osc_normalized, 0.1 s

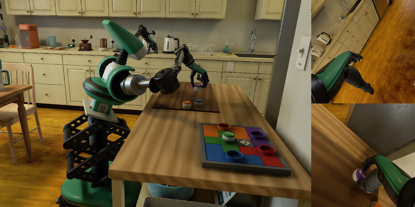R 528 -261 958, 1 -1 -100, 90 -45 2, 37, tips 15 19 124, 24 71 125, 7 71 125, -10 43 56, -22 42 51. L 510 510 1057, 0 0 -100, -87 -49 0, 96, tips 15 12 123, 21 -106 124, 4 -106 125, -12 -107 122, -28 -104 102. Base. Camera -160 -1423 1284, 33 89 -32, 94 -34 2

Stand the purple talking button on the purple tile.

[-0.007, -0.151, 0.002, -0.003, -0.006, -0.040, 0.55, 0.000, 0.000, 0.000, 0.000, 0.000, 0.000, 0.000, 0.000, 0.000, 0.000, 0.000, 0.000, 0.000, 0.000, 0.000, 0.000, 0.000, 0.000, 0.000, 0.000, 0.000, -1.00, 0.000, 0.000, 0.000, 0.000, 0.000, 0.000, 0.000, 0.000, 0.000, 0.000, 0.000, 0.000, 0.000, 0.000, 0.000, 0.000, 0.000, 0.000]
